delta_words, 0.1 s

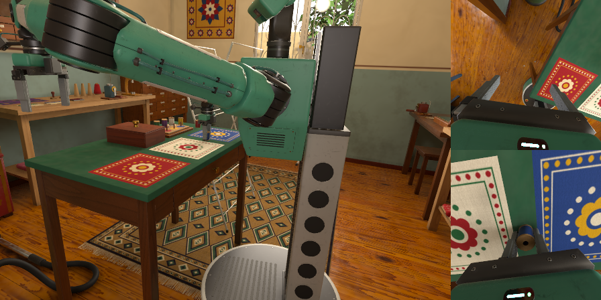R -84 346 1355, 0 100 0, 37 0 93, 32. L -457 108 696, 0 100 0, 21 0 98, 110. Base. Camera 1148, 1 29 96, 100 -4 0

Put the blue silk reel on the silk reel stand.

R up 8 away 1 tipaway 0 close 6 L right 0 B500500500
